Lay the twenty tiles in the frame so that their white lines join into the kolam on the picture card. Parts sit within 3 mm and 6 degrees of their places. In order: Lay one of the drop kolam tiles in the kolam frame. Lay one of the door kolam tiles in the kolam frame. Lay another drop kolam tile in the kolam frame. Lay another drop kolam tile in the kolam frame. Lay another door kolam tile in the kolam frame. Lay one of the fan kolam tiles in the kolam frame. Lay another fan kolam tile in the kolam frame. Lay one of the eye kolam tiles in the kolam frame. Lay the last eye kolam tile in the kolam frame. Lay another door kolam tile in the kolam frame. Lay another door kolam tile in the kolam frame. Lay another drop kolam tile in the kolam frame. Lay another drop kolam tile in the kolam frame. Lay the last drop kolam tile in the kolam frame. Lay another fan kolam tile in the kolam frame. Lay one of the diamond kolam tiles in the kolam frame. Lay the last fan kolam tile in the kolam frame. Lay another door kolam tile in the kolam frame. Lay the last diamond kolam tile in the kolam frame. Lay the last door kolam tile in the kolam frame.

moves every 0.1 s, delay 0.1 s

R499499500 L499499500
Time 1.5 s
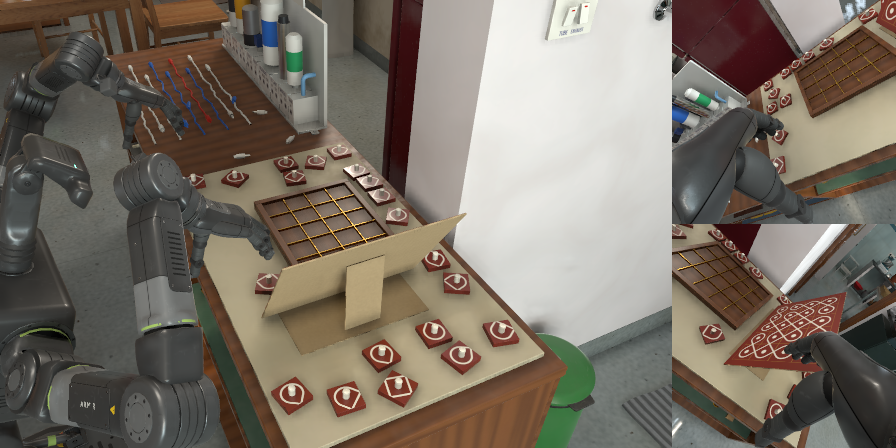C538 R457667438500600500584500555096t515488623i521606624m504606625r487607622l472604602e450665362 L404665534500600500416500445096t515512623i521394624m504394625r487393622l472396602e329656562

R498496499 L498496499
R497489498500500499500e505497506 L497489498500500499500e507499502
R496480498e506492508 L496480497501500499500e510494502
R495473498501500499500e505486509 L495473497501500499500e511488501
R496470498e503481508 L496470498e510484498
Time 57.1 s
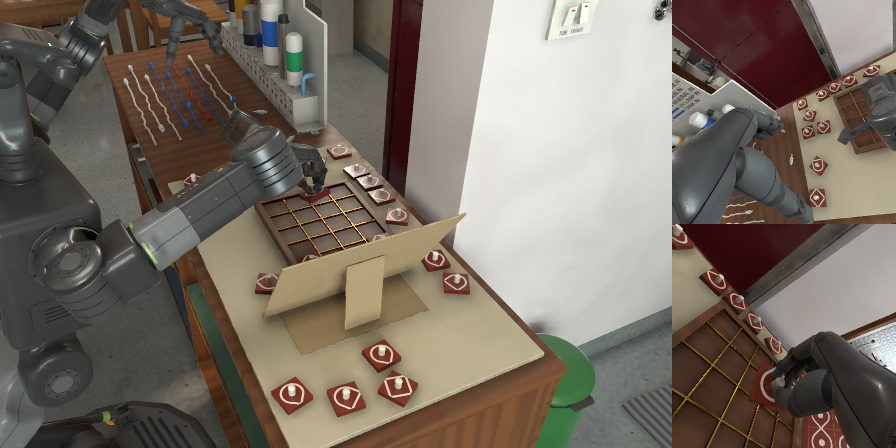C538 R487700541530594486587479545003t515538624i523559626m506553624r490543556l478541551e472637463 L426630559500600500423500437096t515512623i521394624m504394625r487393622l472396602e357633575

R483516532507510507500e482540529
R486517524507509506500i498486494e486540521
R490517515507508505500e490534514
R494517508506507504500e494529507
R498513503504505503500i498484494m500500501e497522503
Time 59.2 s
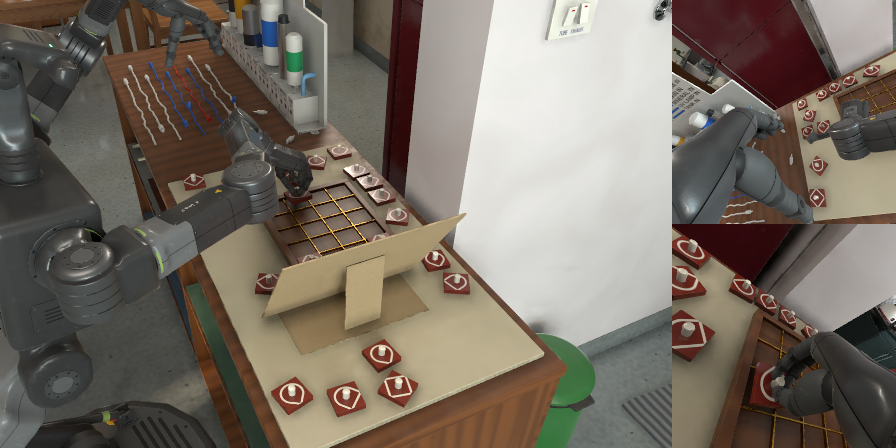C538 R478714558513599496597488522002t514538624i525558626m506554624r490543556l478541551e463660476 L426630559500600500423500437096t515512623i521394624m504394625r487393622l472396602e357633575

R498504498505507497500e496513502
R499506499e497511502
R500507499
R499506499
R496504500
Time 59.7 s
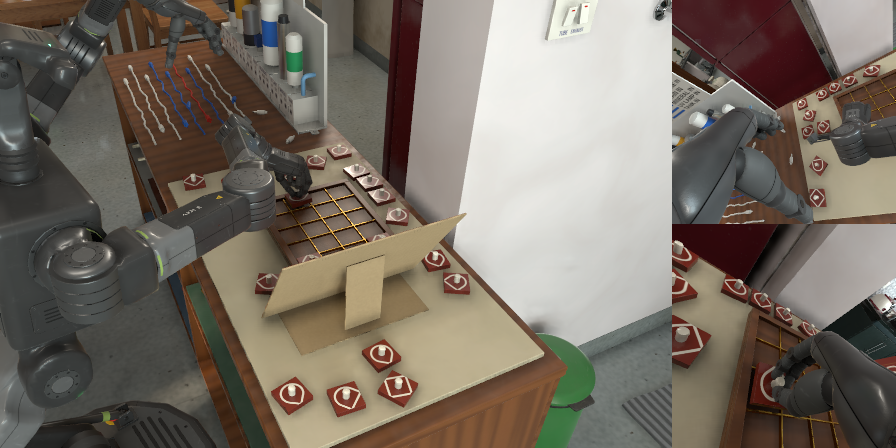C538 R477717558516599500598484514002t514538624i525558626m506554624r490543556l478541551e462665477 L426630559500600500423500437096t515512623i521394624m504394625r487393622l472396602e357633575

R493502501t507515494
R495501500501500503500
R499503499502500506500
R502505498503499509500
R503506497503499509500t505513495i496485494
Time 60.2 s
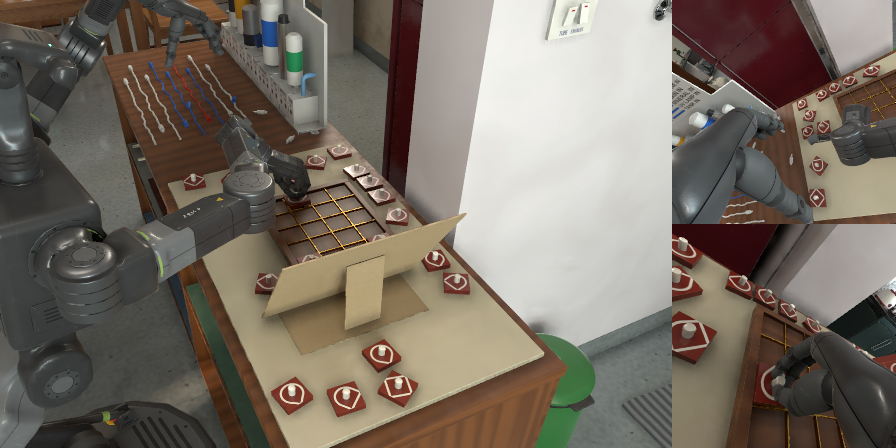C538 R476718558512599501598488514001t515540623i525559626m506554624r490543556l478541551e462666477 L426630559500600500423500437096t515512623i521394624m504394625r487393622l472396602e357633575

R502503497503500506500
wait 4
Rt503507498i498492498m500499500
R501499498t499500500i500499500m500499500
Rt500499500i500501500m500501500
Rt500498500i500501500m500502500
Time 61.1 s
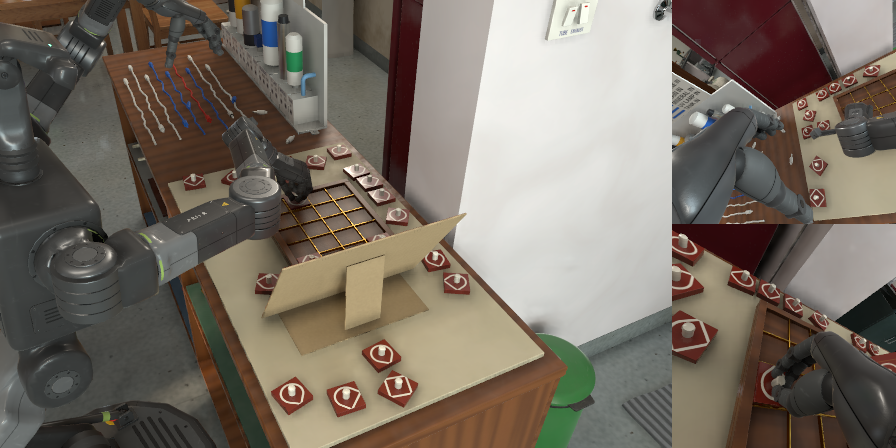C538 R477720558505600504599495514003t515538624i525560626m506553625r490543556l478541551e465668474 L426630559500600500423500437096t515512623i521394624m504394625r487393622l472396602e357633575

Rt500498500i499502500m500503500
Rt500498499i500502499m500504500
Rt500492500i499506499m500511500r500498503l500500502
Ri499505499r500497504l500499503
R500497499i499502500m500507501r500498506l501498506
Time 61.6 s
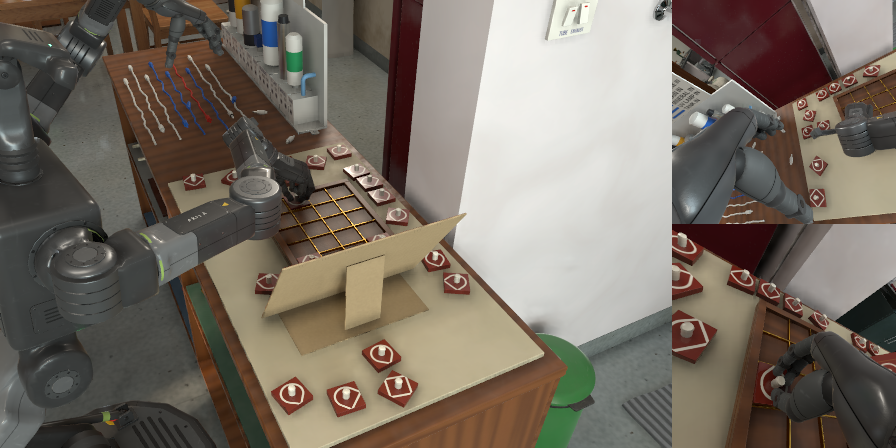C538 R477720558505600504599495514016t515533623i524565626m506562624r490542558l478541552e465668474 L426630559500600500423500437096t515512623i521394624m504394625r487393622l472396602e357633575

R500493499t500497501l500499504
R500479499499500502500r500500502
R500465499497500503500r500500502l500500502
R501456499497500503500r500500502e497474504
R500458499497500503500r500500502
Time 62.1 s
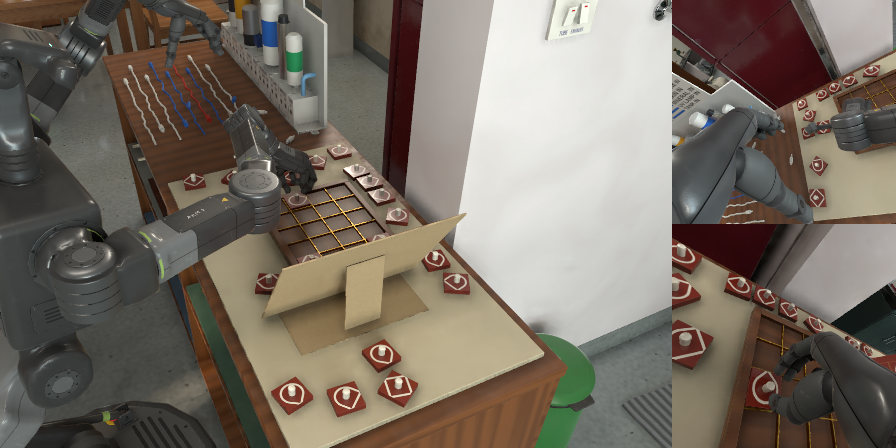C538 R477711558502600502599498514023t515528625i524566626m506566625r490540563l478540557e465664474 L426630559500600500423500437096t515512623i521394624m504394625r487393622l472396602e357633575

R500471499r500500502l500500502
R499488499r500500502
hold
Rl501500501
hold
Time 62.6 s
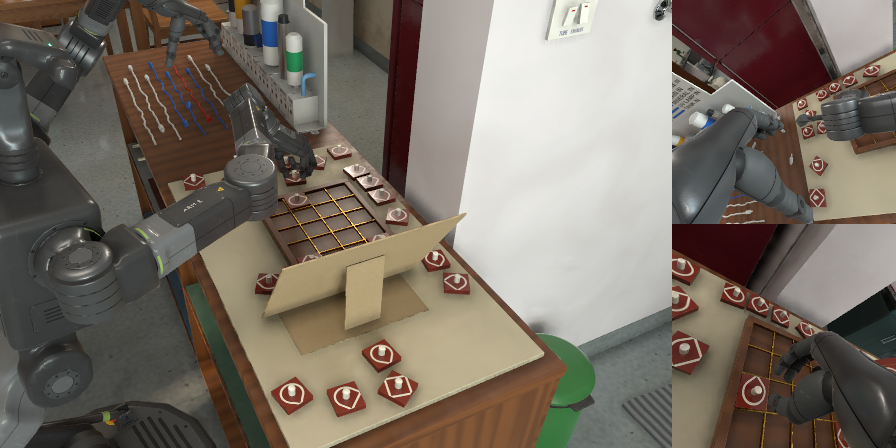C538 R477702558500600500599500514023t515528625i524566626m506566625r490540566l478540559e464658476 L426630559500600500423500437096t515512623i521394624m504394625r487393622l472396602e357633575

B502505505
B506516517
B510531532
B514542543
B515547548
